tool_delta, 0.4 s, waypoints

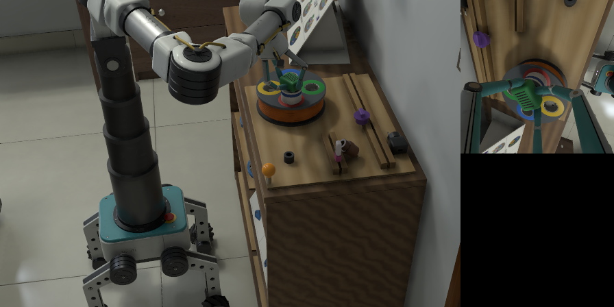R 98 1042 1515, 24 94 23, -94 17 30, 36, tips 0 -34 198, 0 1 197, -33 20 199. Base. Camera 1174, -3 64 77, 100 5 0

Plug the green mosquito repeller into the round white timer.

R500500500500500500521t500488501i518510501m489506500 B500500500
